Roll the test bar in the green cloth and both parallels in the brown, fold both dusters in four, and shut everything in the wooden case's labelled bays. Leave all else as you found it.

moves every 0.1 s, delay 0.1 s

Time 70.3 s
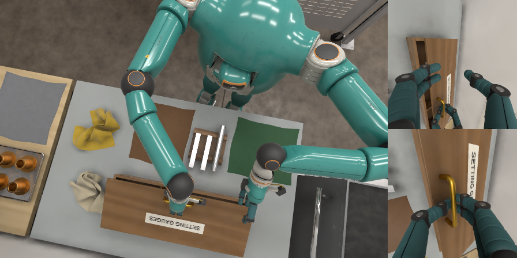C581 R481697215492593465481464409000t500494644i512504646m488504646e455644304 L535678214486570430486428431044t500531645i512470646m488470646e617628254

R499488494 L501512506497500501500
R499488494499500500500 L501513506497500501500e499503499
R499489495 L501513505497500500500
R499490495499500501500 L501512505498500500500
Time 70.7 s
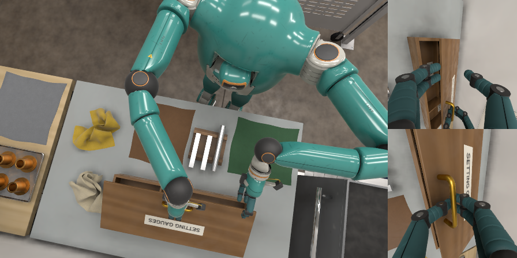C581 R480692212492593464481463409000t500495644i512504646m488504646e458643303 L536683216485566427488425435044t500531645i512470646m488470646e617631253

R500491496499500501500 L501512504499500500500
R500492496 L501507502498500501500
R500493497499500500500 L500504502
L500502501
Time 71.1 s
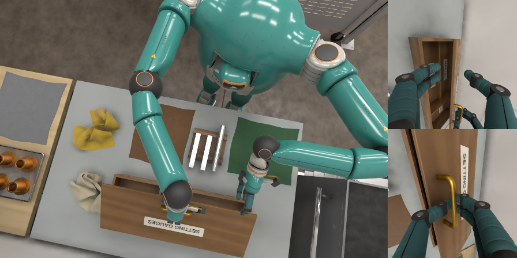C581 R480690209492593463482462409000t500495644i512503646m488504646e461642303 L536687217485564425488423437044t500531645i512470646m488470646e617633252

hold
hold
L501500501
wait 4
Ri500492496m500492497
L500499501
hold
hold
hold
L500501499t500493500i500508500m500508500
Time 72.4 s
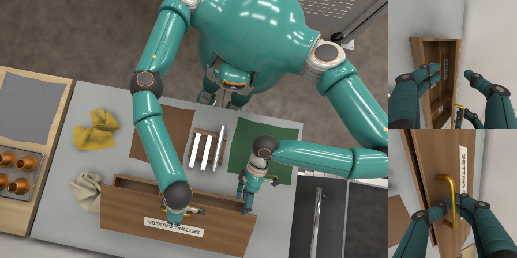C581 R480689209492592463482462410000t500494644i512503646m488503646e462641302 L536688217485564425488423437044t500531645i512470646m488470646e616633252

L500503496t500498500i500502500m500502500
L499504493t500490498i500508498m500508498
L498505491t500496500i500505500m500505500
L498506490500501499500t500497501
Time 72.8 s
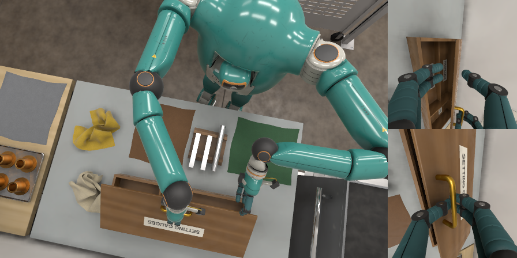C581 R480689209492592463482462410000t500494644i512503646m488503646e462641302 L535689215485564425488423437032t500525644i512476646m488476646e616634252

L498505490t500498501i500503501m500503501
L498504490i500502500m500502500
L499504489t500487496i500510497m500510497
L499503489t500497499i500502499m500502499
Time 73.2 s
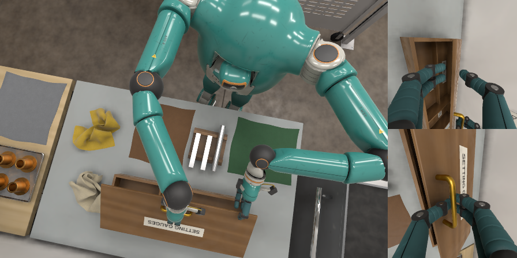C581 R480689209492592463482462410000t500494644i512503646m488503646e462641302 L534691210485564425487423437025t500521645i512480646m488480646e615635251

L498503490t500492497i500507498m500507498
L498502491t500505503i500496502m500496502
L499502492e498499499
L499501494e498499499
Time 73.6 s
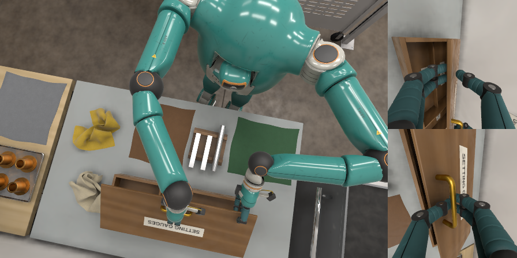C581 R480689209492592463482462410000t500494644i512503646m488503646e462641302 L534692205485564425487423437016t500517644i512484646m488484646e615637250

L499500497t500502500e499499500
hold
L500499500
hold
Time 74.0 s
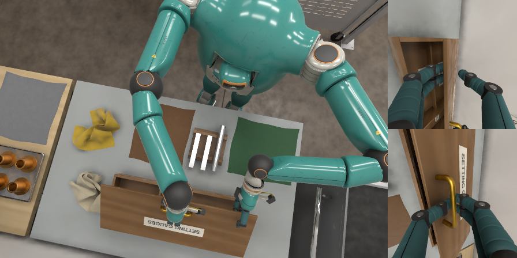C581 R480689209492592462482461410000t500494644i512503646m488503646e462641302 L533692204485564425487423437022t500520645i512481647m488481647e614636250

hold
hold
R500499500t500503499i500496498m500496498
Rt500501500i500500501m500500501
R500498499t500499500i500502500m500502500
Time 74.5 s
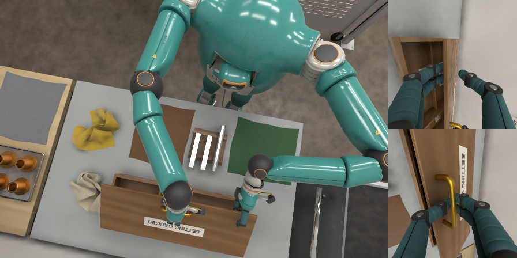C581 R480689209492592462482462410000t500494645i512503646m488503646e462642302 L533693204485564425487423437023t500520645i512481647m488481647e614636250

Rt500497500i500503500m500503500
R500498498t500497499i500504499m500504499
R500499498t500493499i500509500m500510500
R500498499t500489499i500512500m500512500
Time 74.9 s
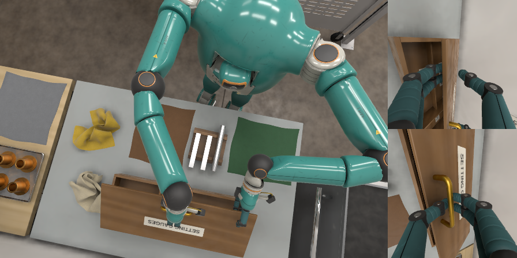C581 R480689208492592462482461410001t500488645i512506646m488506646e463642302 L533693204485564425487423437023t500520645i512480647m488481647e614636250

Rt500489500i500510501
R500495502t500492500
R500492504t500498500 Li500502499m500502499
R501487505t500503500 Li500503499
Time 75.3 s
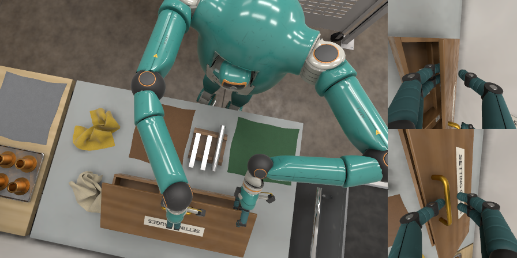C581 R480687209492592462482461410024t500476645i512517647m488517646e463641302 L533693204485564425487424437025t500520645i512478647m488479647e614636250

R501485506t500504500i500501500 Lm500503499
R501484507 Li500504499
R501485506t500502500 Lm500504499
R501490504 Li500505499
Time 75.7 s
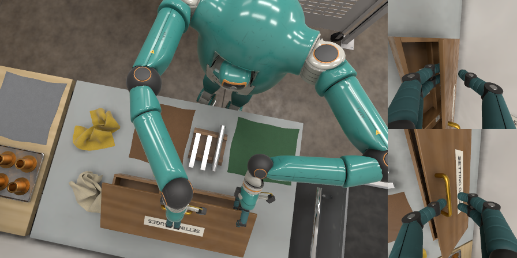C581 R480681211492592462482461410021t500480645i512518647m488517646e461638303 L533693204485564425487423437025t500520645i512478647m488479647e614636250

hold
Lm500505499
Li500505499
R500499500 Li500505498
R500495503499500500500 L500499499
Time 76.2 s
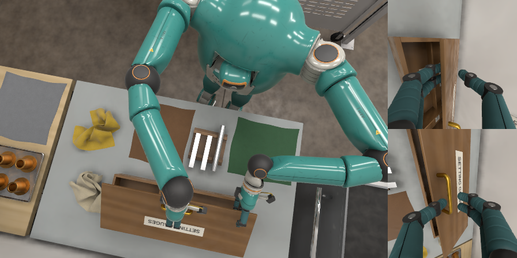C581 R480679212492592462482462410020t500481645i512518647m488517646e460636304 L533693204485564425487423437023t500520645i512480647m488480647e614636250

R499490507497500500500e486489507
R497484511496500501500e480486511 L500499499
R495480515496500501500e478488513 Lm500503499
R495478516495499501500e477488515
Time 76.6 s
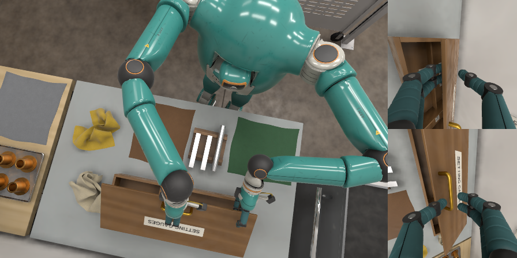C581 R480675215491591459482458411020t500481645i512518647m488517646e455633307 L533693204485564425487423437022t500520645i512481646m488481647e614637250

R493478515494499501500e479487516 L500498499
R492483514495500501500 L500498498501500500500i500503500m500502499
R491483512495500500500 L499494496502500500500
R490487511495500501500 L499492494503499500500
